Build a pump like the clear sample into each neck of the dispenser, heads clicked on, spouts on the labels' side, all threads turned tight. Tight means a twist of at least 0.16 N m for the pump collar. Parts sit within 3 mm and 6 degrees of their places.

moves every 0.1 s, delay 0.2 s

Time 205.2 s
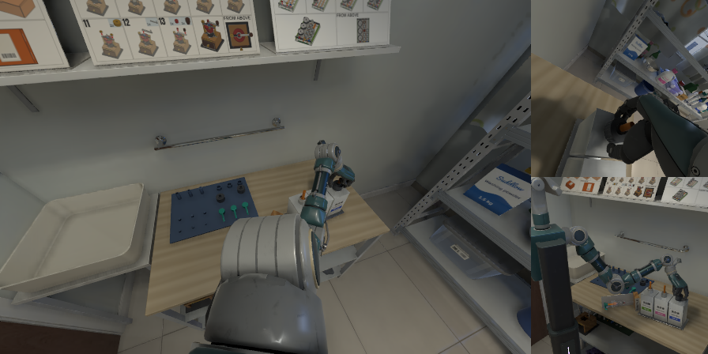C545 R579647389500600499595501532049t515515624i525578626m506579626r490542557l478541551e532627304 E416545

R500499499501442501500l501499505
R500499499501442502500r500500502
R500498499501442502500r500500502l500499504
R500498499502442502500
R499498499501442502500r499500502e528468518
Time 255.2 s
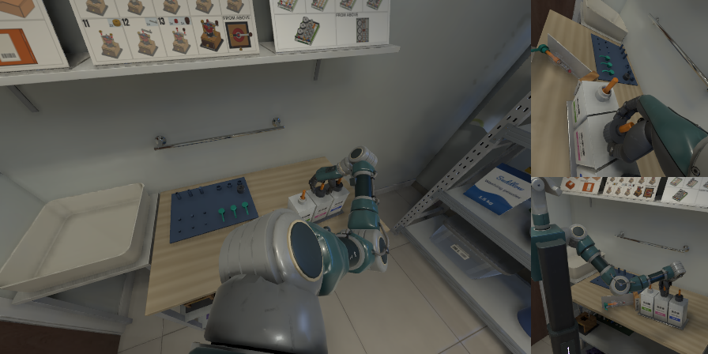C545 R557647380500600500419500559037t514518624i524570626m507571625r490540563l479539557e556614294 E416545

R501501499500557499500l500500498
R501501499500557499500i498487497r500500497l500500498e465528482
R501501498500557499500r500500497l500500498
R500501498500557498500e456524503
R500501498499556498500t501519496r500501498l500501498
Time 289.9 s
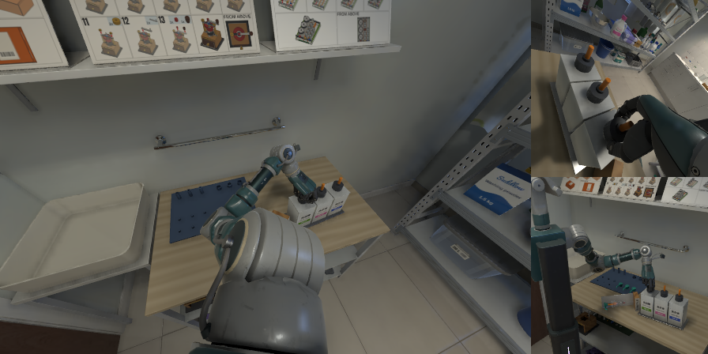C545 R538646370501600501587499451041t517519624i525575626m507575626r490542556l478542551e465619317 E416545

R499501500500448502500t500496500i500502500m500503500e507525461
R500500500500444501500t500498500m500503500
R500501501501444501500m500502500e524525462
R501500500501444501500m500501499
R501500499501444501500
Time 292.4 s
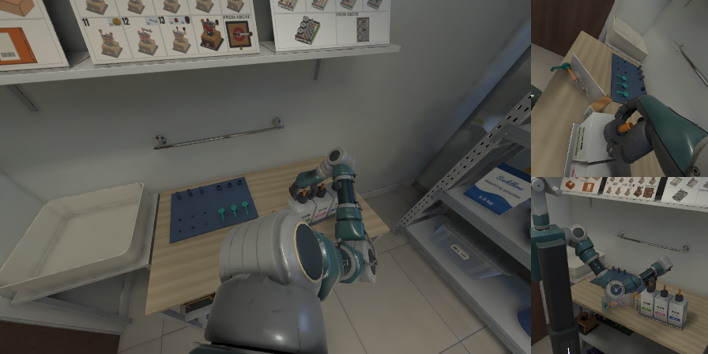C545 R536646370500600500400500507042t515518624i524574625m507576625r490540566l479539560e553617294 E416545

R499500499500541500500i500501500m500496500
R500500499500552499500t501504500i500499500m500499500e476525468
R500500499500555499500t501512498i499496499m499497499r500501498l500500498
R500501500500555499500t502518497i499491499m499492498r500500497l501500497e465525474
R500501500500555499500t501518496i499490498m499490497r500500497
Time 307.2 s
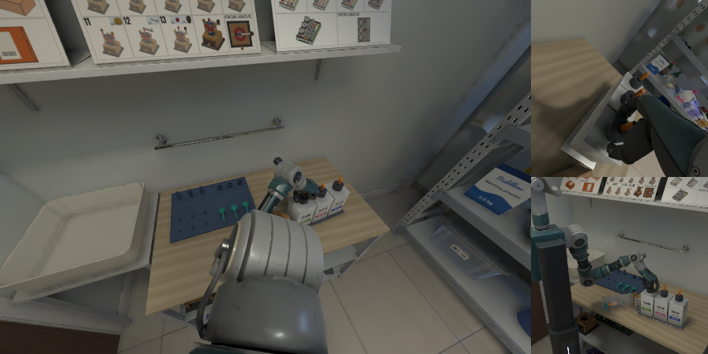C545 R538648371500600499578500562048t515515624i524578625m506579625r490540562l478539556e480636292 E416545

R501499498501444502500r500500502l500500502
R500499498501444502500r500500502
R500499498500444502500l500500501e560496501
R500499498500444502500l500500501
R499499499500444502500
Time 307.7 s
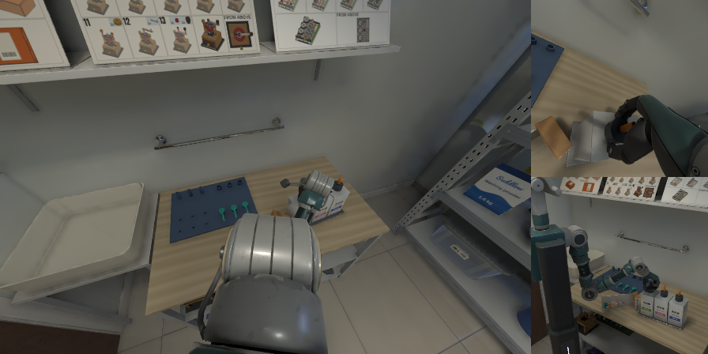C545 R537648371501600500490500599048t515516624i524578626m506578625r490540566l479539559e510639285 E416545

R499499499500444502500e550482520
R499498499501444502500e556474519
R498497500501444501500e570462515
R500498498500448501500e571453514
R500499498499467501500e544465513
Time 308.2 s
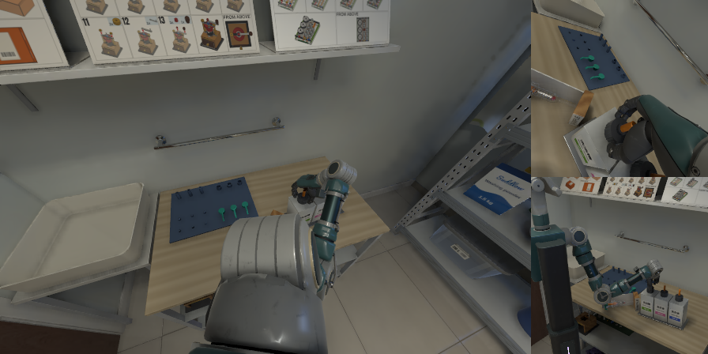C545 R536648370501600501410500544048t515515624i524578626m506578625r490540566l478539559e540627291 E416545

hold
hold
hold
hold
R500500499
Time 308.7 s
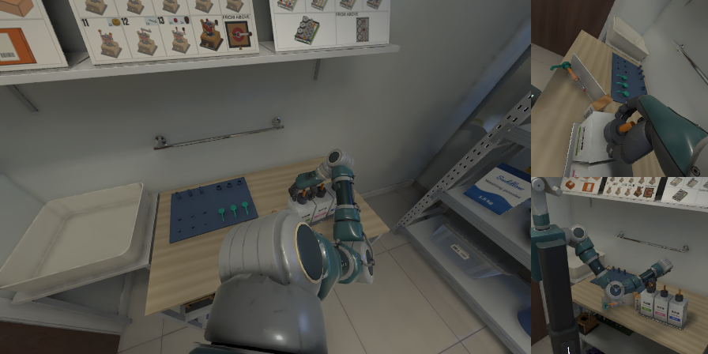C545 R536647370500600500400500507048t515515624i524578626m506578625r490540566l478539559e551619294 E416545

Rt500505500i500494500m500495500
Re505496500
R499499499500501500500i500494500m500495500
R499499499500502500500t500499500i500494500m500495500e508494498
R499499499500513500500t500503500i500497500m500498500e504500490
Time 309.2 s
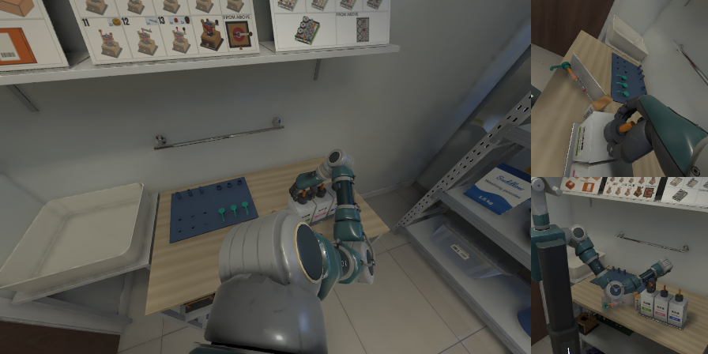C545 R536648370500600500400500507041t515518624i524573626m506574625r490540566l478539559e552618294 E416545

R500500499500532499500t501511499i499495499m500497499r500500498l501500498
R500500499500547499500t502519497i499492498m500494498r500500497e478525469
R500500499500554499500t502520496i498490497m500492497r500500497l501500497e467530469
R500501499500556500500t502520496i498487497m499489497r500500497
R501501499500556499500r500500497l500500498e461525476
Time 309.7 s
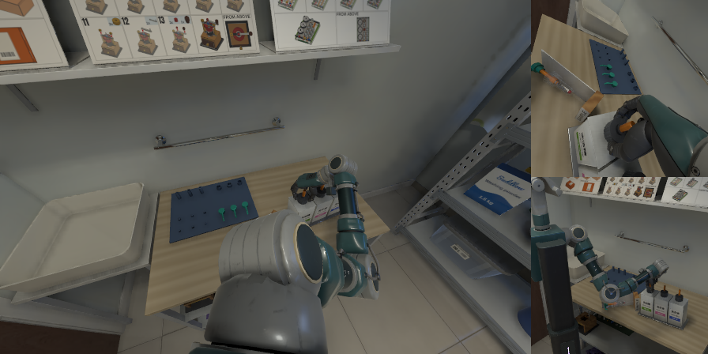C545 R536647370500600499415500553038t514520624i524572626m506573625r490540564l479539558e546625282 E416545

R501500499500556499500r500500497l500500498
R501501500500556499500m500489497r500500497l500500498e452521493
R501501499500556499500
R501501499500556498500m500490497r500501497l500501498
R501501499499556498500
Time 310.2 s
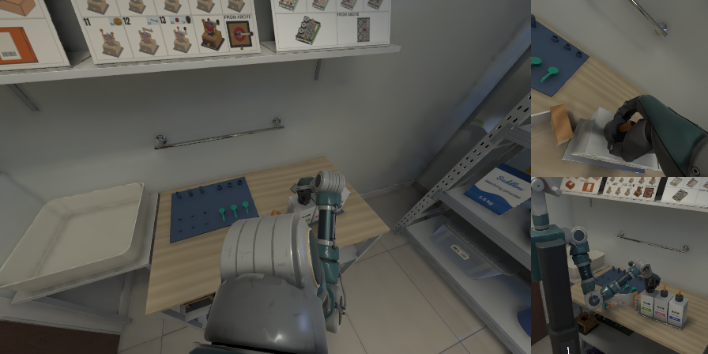C545 R537647371499600500500500600037t515520625i524572626m506572625r490540560l479540554e524637275 E416545

R501501499499556498500
R501500499499556499500r499501499l500501498
R501500499499555499500
R501500499499555498500e454489545
R501500500499556498500m500491497r500501499e445480552
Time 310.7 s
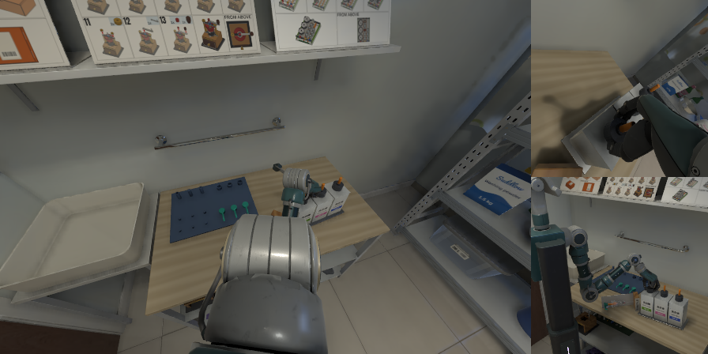C545 R538647371499600501589501545037t515519625i524571626m506572625r490541557l478541551e497639288 E416545

R501499499499556499500e434465561
R500499498500498500500t508521496i498490498r500501499e503501499
Rt514521496m499489497
hold
Rt504521495i498488497m500491497r500501500
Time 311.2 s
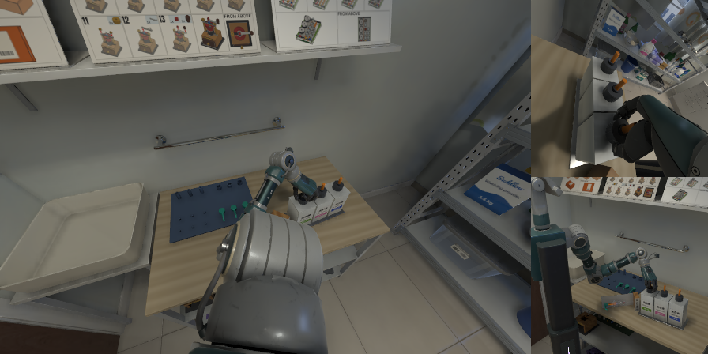C545 R538647371500600501600500508038t515519625i524571626m506572625r490542556l478541551e486635297 E416545

hold
R500500500
hold
hold
R501500500500505499500
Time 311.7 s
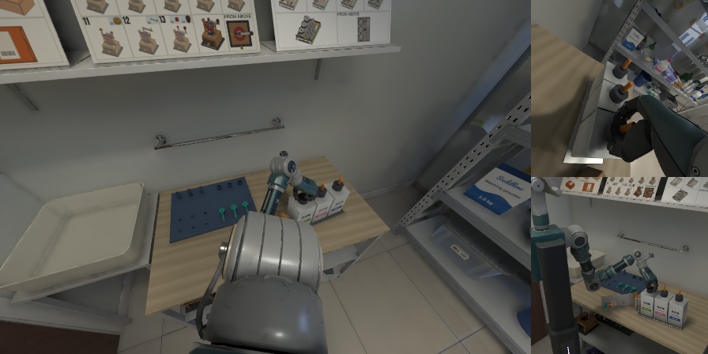C545 R538647371499600501600501508037t515519625i525571626m506572625r490543556l478541551e486635298 E416545

R501500500500511499500e488493513
R501500499500515499500e479489518
R501500499499514499500e477488519
R501500498499509499500
Rt509521495i497490497m500490497
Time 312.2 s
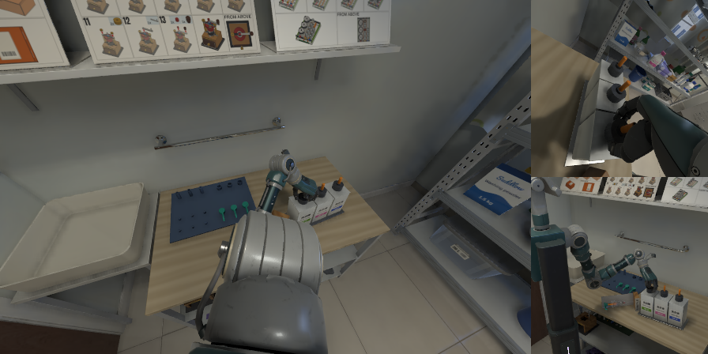C545 R538647371500600501600500493037t512519624i525570626m506573625r490543556l478541551e479632303 E416545

hold
Rt511521495m499489497
Rt509516497i498492498m499492498
R501500498500500500500t503505500i499497500m500497500
Rt499500500i500501500m500501500
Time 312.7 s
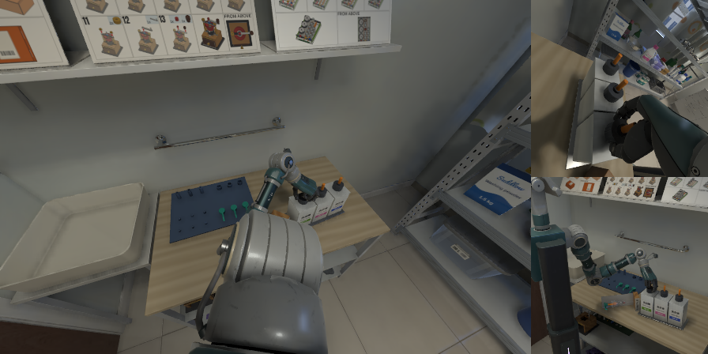C545 R538647371500600500599500489037t511519624i524570625m507573625r490543556l478541551e478631304 E416545

R501500498500499500500t500499500i500501500m500501500
Rt500499500i500502500m500502500
R500499499500499500500t500499500i500502500m500503500
R500497499500499500500t501497500i500506500m500505500r500499501l500499501
R500484499t503497500i500506500m500503500r500500503l501498503e495494509
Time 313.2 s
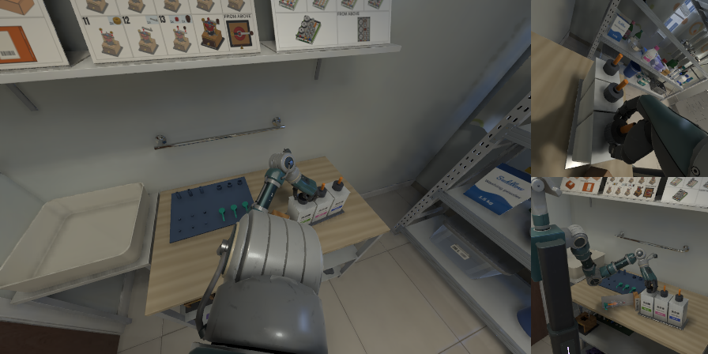C545 R538647371500600500600500491043t511516624i525572626m507575626r490543556l478541551e478631304 E416545

R499469500500501500500t503499500i499504500r500499504l501498505e484485521
R495455502t503501500r500499503e471474531
R487451503500500500500m499500500r500497504e465468532
R472463507500497500500r500498504l500501503e460469520
R457481510500495500500r500498503e461477503
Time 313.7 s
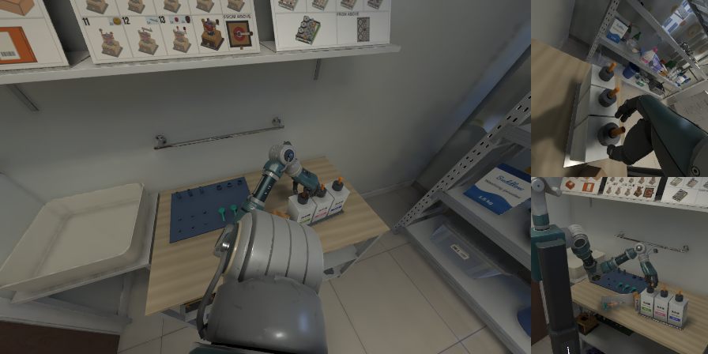C545 R536631372500600500600500490049t514514624i524578626m507578626r490541561l479539556e468623314 E416545

R449501512500493500500r500500502l500500503e469489488
R449516513500493500500r500500502
R452528512500493500500
R455533512500493500500
R456535511501493500500r500501501
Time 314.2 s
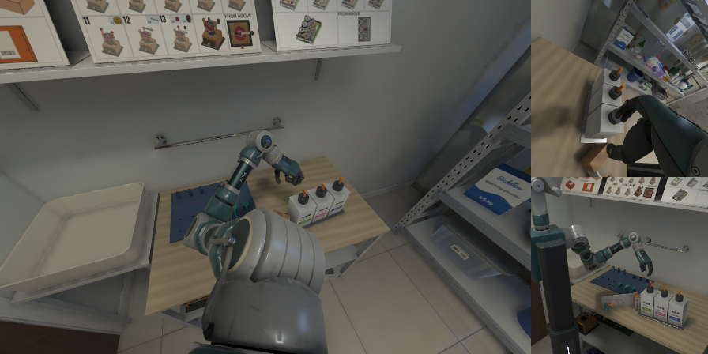C545 R515631378501600500600499500049t515515624i524578626m506578626r490540565l478539559e453617308 E416545

R458537510501493501500
R459538510500493501500e499505486
R461539510500493501500e505507490
R463541509500493500500e505507493
R464542509501493500500
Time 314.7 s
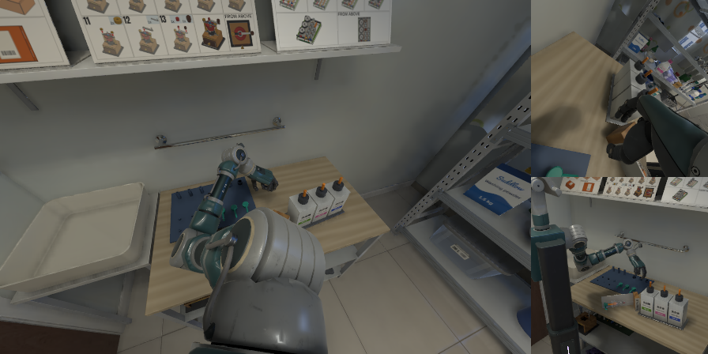C545 R492650384501600499599499512049t515515624i524578626m506578626r490540566l479539559e451620299 E416545

R465543508501494501500
R468542507500494501500
R477537505500495501500
R488529502
R496516500501499501500
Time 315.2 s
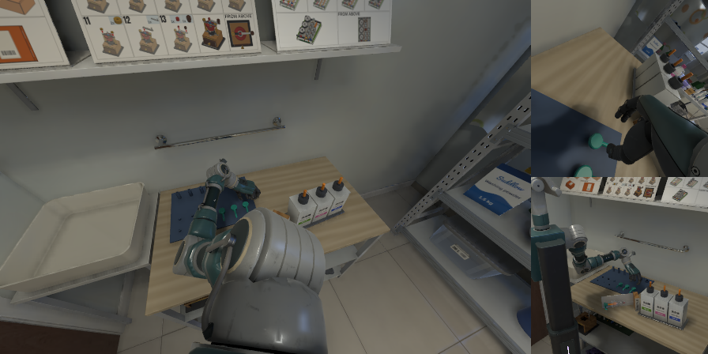C545 R474672389501600499597499523049t515515624i524578626m506578626r490540566l479539559e453621299 E416545

hold
hold
hold
hold
hold
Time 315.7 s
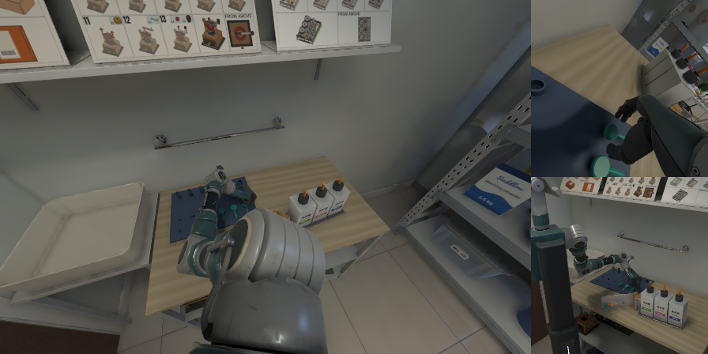C545 R472678390500600500597500525049t515515624i524578626m506578626r490540566l479539559e454622299 E416545

hold
R502498499
hold
R501499499
hold
R501500499t500503500i500497500m500497500
R501505499t500505500i500494500m500495500
R501512500t500505500m500495500
R501514500t500504500i500494500m500494500
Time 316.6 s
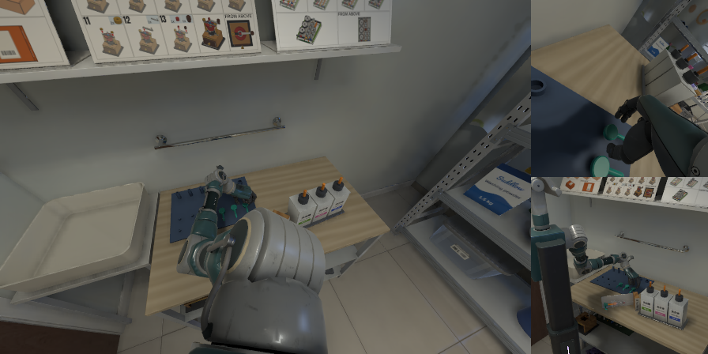C545 R472679390500600500597500525043t515517624i524575626m506576626r490540566l479539559e454622299 E416545

R501511499t500504500i500494500m500494500
R501505498t500504500i500494500m500494500
Rt500504500i500494500m500494500
R501500499t500504500i500499500m500494500
Rt500504500m500500499
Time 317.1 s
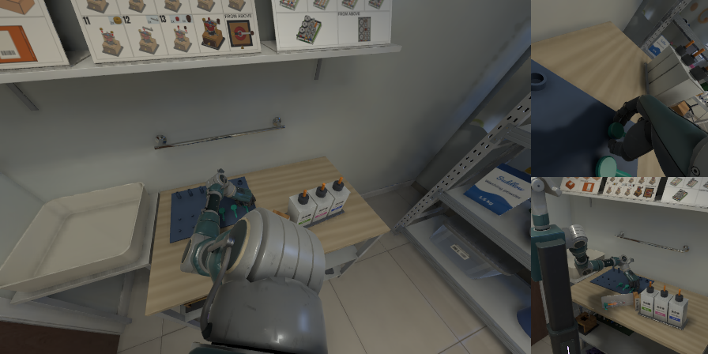C545 R472684390500600500597500525028t515523624i524566626m506567626r490540566l479539559e455623300 E416545

Ri499495499m500497499
Rt501512497i499490498m500493497r500500498l500500498
Rt502519494i498487496m500488495r500500497l501500497
Rt502522493i498487496m500488495r500500497
Rt502518495i498489496m500490496r500500497l501501497
Rt502515496i499490497m500491497r500500497
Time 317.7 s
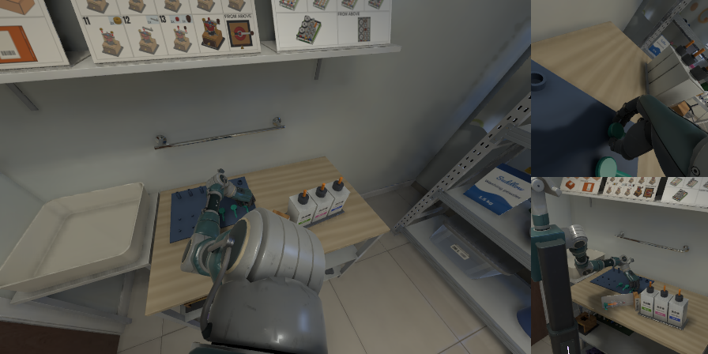C545 R472684390500600500597500525024t515526624i524565626m506565625r490540564l479539557e456623300 E416545

R501497498t502516496r500500497l500500498
R505487497t502519495i498489497m499490497r500500497l500500498
R512475496t502520494i498488496m499489496l500500498
R524466493t502517495i498490497m499491496r500501497l500501498
R534463490500499500500t501515496i499491497m500492497l500501498
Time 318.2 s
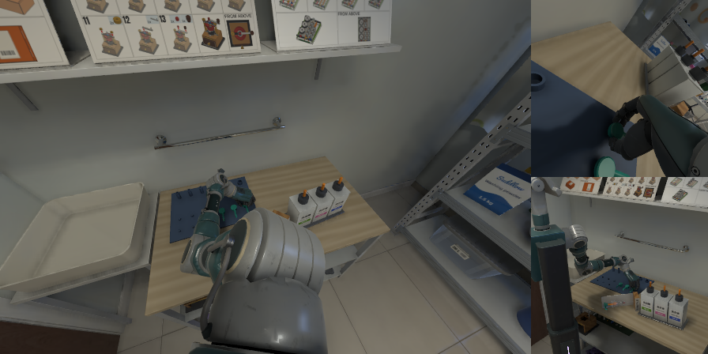C545 R473681389500600500597500525024t515525624i524564625m506565625r490540560l479540554e455623298 E416545

R539462489m500493497
R540462488t502518495m500492497r499501499l500501499
R539462489500499500500t502520494i498490497m500491496
R540461489t502522493i498489497m500490496r499501499
R540461489r500501499
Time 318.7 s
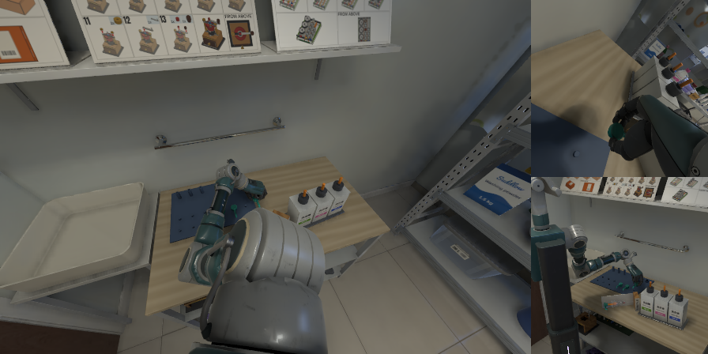C545 R491662384500600500596500526024t515525624i524564625m506565625r490542557l478542551e456625294 E416545

R540462488
R540463487499499500500
R541463488
R542464488500499500500
R543466488t502518495i498490497m499491497
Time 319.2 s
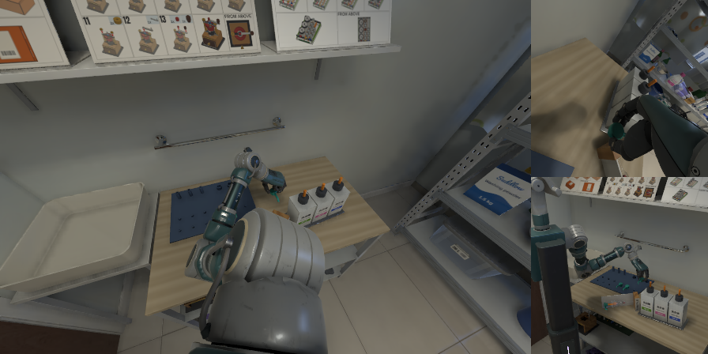C545 R513640378500600500596500528024t515526624i524564625m506565625r490542556l478542551e460625300 E416545

R543468487t502515497i498491498m500493498
R542471487500499500500t502516496i498491497m500492497
R537481488t502515496
R529491491t502518495i498490497
R516497494t502520494m499491496e512502505
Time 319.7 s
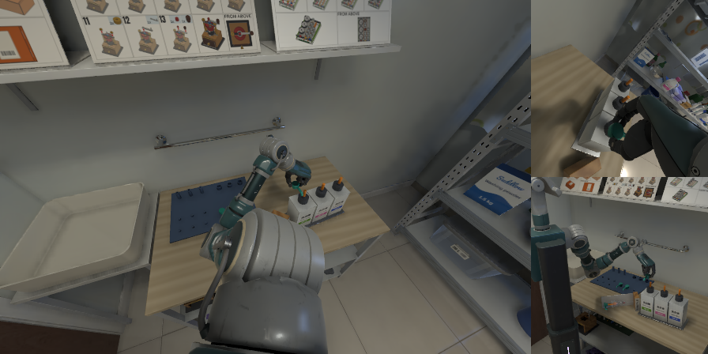C545 R534625372500600500595500530024t515525624i524564625m506565625r490542556l478542551e468624311 E416545

R506499497t502515496i499492497m499493497
hold
Ri499491498m500493498
Ri498492498
hold
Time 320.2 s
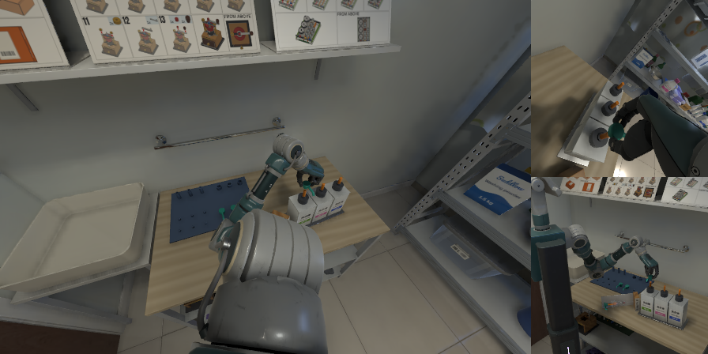C545 R538625371500600500596500530024t515525624i524564625m505565625r490542556l478542551e471625312 E416545

hold
R500500499
hold
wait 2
R501508498498500499500
R502516498497501498500
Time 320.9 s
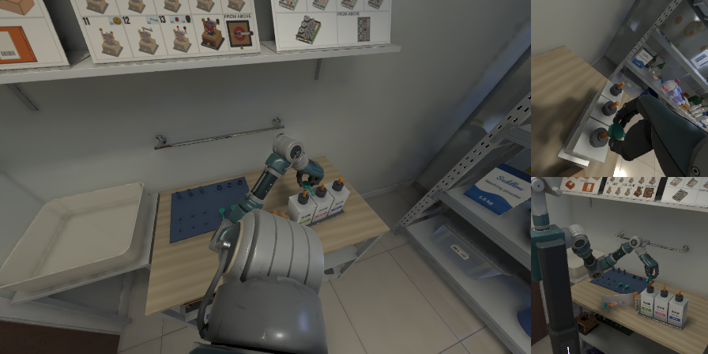C545 R538625371500600500596500530025t515525624i523565626m506565625r490542556l478542551e471625312 E416545

R502518499
R501514499
R500512499
R500514499t501518495i499491497
R500515499t501520495i499490497m500492497r500501500
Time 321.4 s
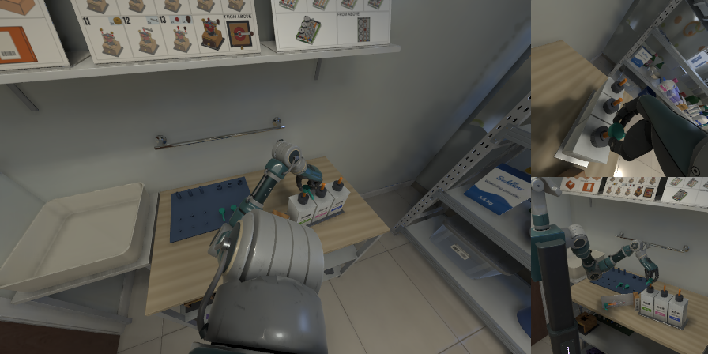C545 R539632371502600498596498529024t515525624i523564625m506564625r490542556l478542551e471627309 E416545

R500516499t502523494i499489497m500491497
R500513499t503522494m500490496
Ri498489497
hold
hold
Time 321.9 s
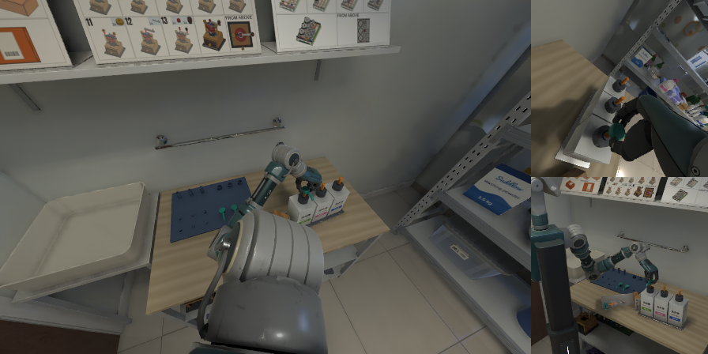C544 R539634372503600499596498529023t514525624i524563625m506564624r490543556l478542551e471627309 E416545

R500507498
R499501498
R500497499
R500494498
R500494497
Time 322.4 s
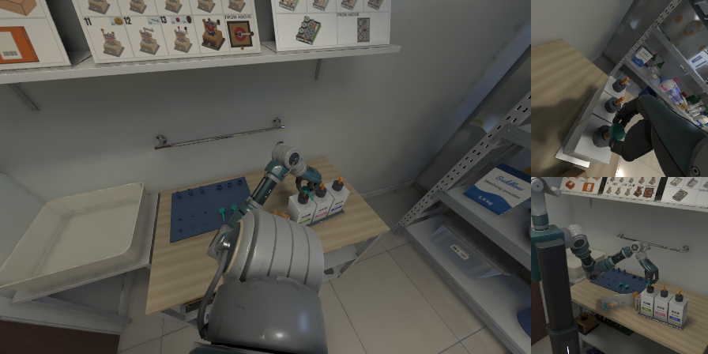C545 R539633371502600497596499529024t514524624i524563625m506564625r490543556l478542551e470627309 E416545

R500495497t501515497i499492498m500493498
Rm500493497
hold
Rm500492497
hold
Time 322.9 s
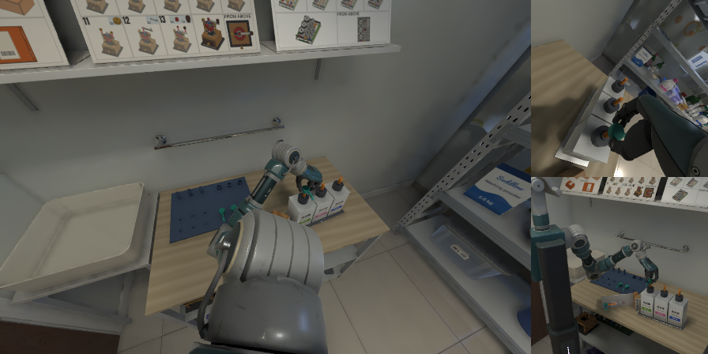C545 R539631371502600497596499529024t514524624i525563625m506564625r490543556l478542551e470627309 E416545

hold
R500499499
R500498500
hold
R501498499
Rt502518495i498491497m500491496
Rt502521494i498490496m500490496
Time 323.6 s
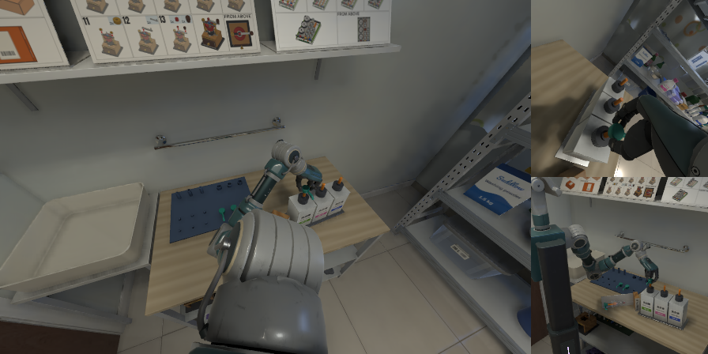C545 R538631371502600497596499529024t514524624i525563626m506564625r490543556l478542551e470626309 E416545

R500499499t503523493i498489496m500489495
R500503499500501500500
R500507499500502500500
R500510499500503500500t502519495i498491497m499491496
R500510499500503500500t502515496i498492498m499492497
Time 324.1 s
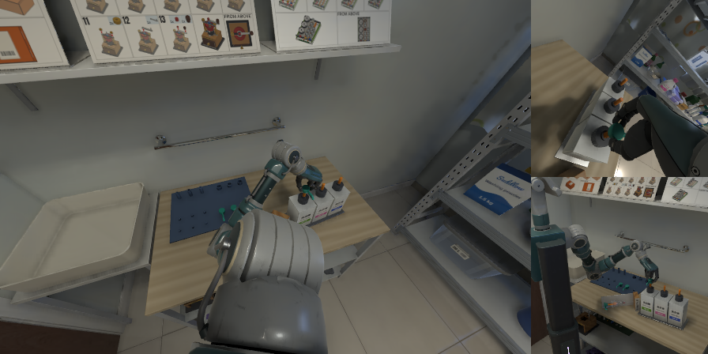C545 R539632371502600497596499528024t515525624i525563625m507564625r490543556l478542551e470627308 E416545

Rt502517496
R500508499t503519495i498491497m500492497
Rt503522494i498490497m500491497
Rt504523494m500490497
Rt503517496i498493498m500493498
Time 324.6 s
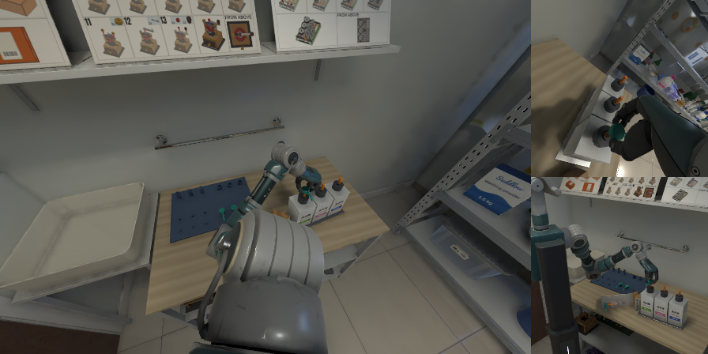C545 R539633372502600498597498525024t514524624i524562625m506563624r490543556l478542551e470626309 E416545

R500507498t501506499i499497499m500497499
R500506498t500499500i500501500m500501500
Rt500499500
R500503499t500499500i500502500m500502500
Rt500498500i500503500m500502500
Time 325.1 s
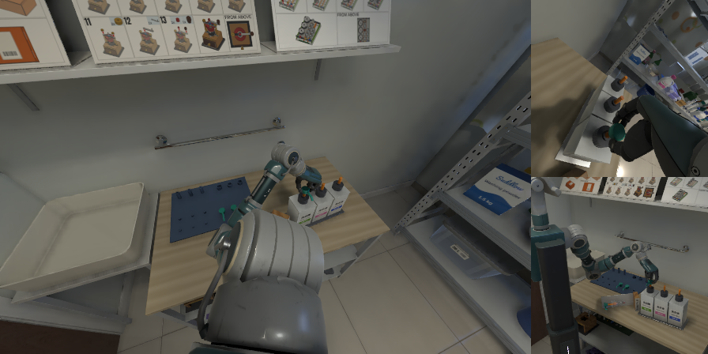C545 R539634371502600497597499525027t514522624i524564625m506564624r490543556l478542551e470627308 E416545

R500495498t500495500i500508500m500507500r500499501l500499501
R499483498t500494500i500511500m500510500r500500503e504497508
R494471500500501500500t501496500m500509501r500498506l501498505e503493514
R477468504500502500500t501499500i500505500r500499503l500499503e491489513
R456476507500503500500r500497504l501498504e468481506
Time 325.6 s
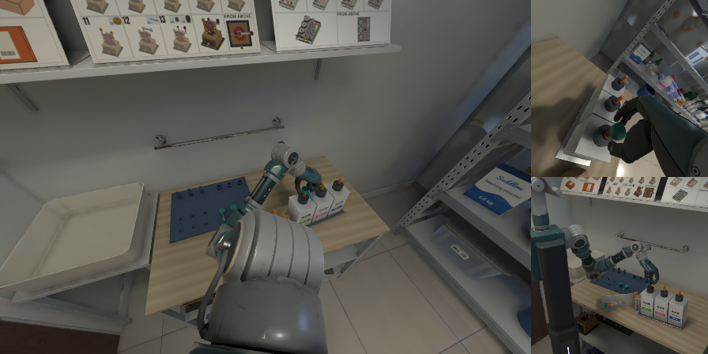C545 R538630371502600497597499525041t514517624i524573625m506573624r490543558l478541552e470626310 E416545

R442496508501503500500r500499505l501498503e459484491
R438517509501503500500l501499503e465492477
R440532509500503500500r500500502e475498472
R443537509500503501500r500500501e481499474
R446541508501503501500l500501501
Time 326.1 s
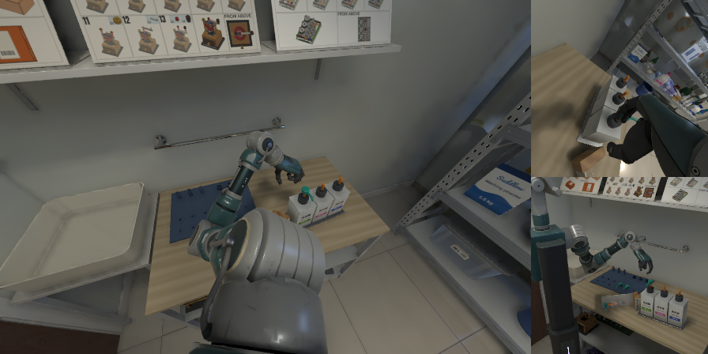C545 R514628375502600498598499520044t515517624i524576625m506576625r490540565l479538558e455620304 E416545

R447543508501503501500
R448544507501503501500
R449544507501503500500
R450546507501503500500e499500499
R451546507501503501500e501499505
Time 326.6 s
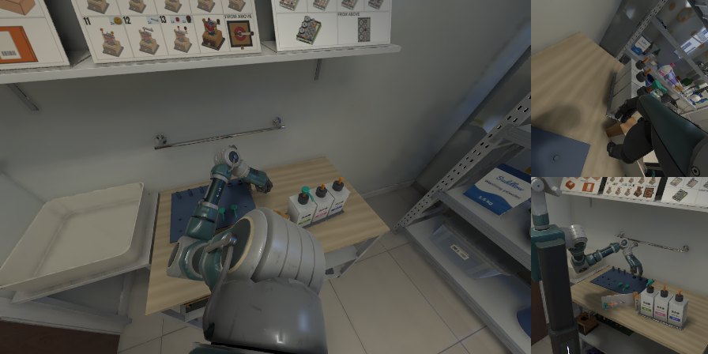C545 R482652381501600499599499513044t515517624i524576625m506576625r490540566l479539559e448619295 E416545

R454544507501503501500
R457540506501503501500
R469533504501502501500
R482525502
R493514500
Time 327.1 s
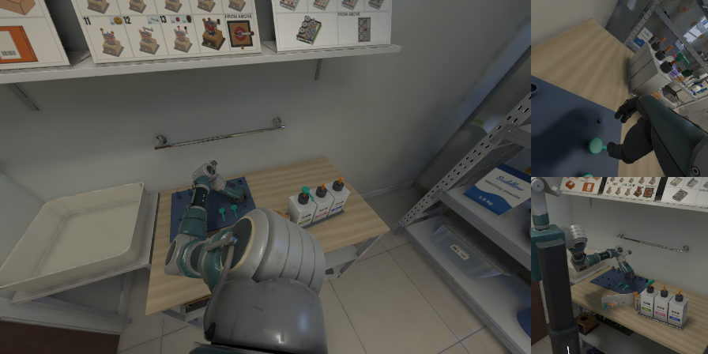C545 R461673384501600499600499508044t515517624i524576625m506576625r490540566l479539559e448617299 E416545

hold
hold
hold
R501506499t500503500i500498500m500497500
R502512499t500505500i500496500m500495500
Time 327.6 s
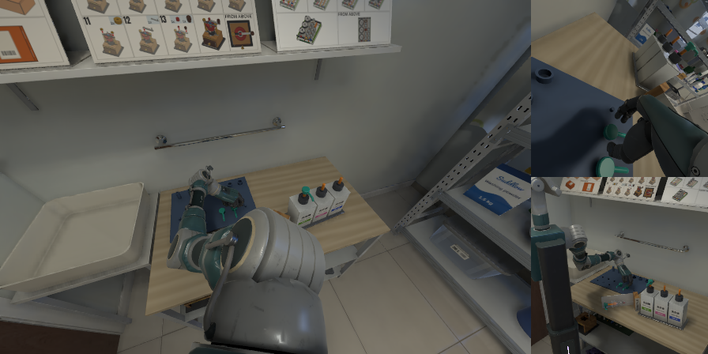C545 R458678385500600500600500508044t515517624i524576625m506576625r490540566l479539559e449617301 E416545

R503514499i500496500
R502511499t500504500i500496500m501495500
R501506499t500503500i500496500m501495500
Rt500503500i500496500m500495500
Rt500504500i500496500m500495500
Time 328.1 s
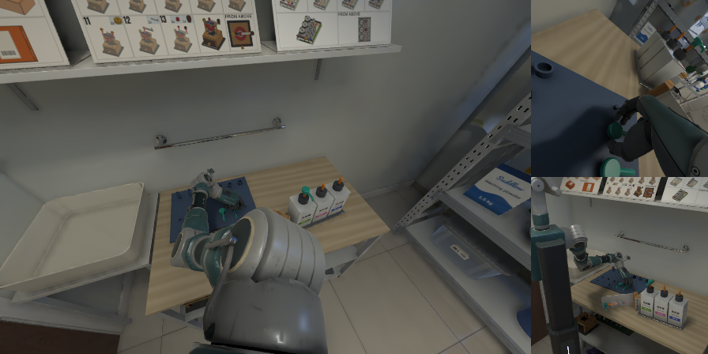C545 R458684385500600500600500508033t515522624i524571625m506570625r490540566l479539559e451618302 E416545

Rt500504500i500496500m500499500
Rt500499500i500496500
Rt500501500i500501500m500498499
Rt501509498i499497499m500494498r500500499
Rt501518496i499493498m499490497r500500497l500500498
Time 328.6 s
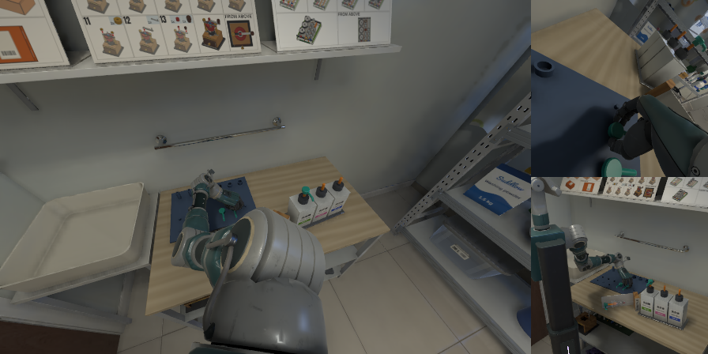C545 R458684385500600500600500508028t515524624i524566625m507568626r490540566l479539559e451618302 E416545

Rt502523493i498489497m499488495
Rr500500497l501500497
Ri498489497m500487495r500500497
Ri499489497m500488496r500500497l501501498
Rt501521493r500500497l500500498
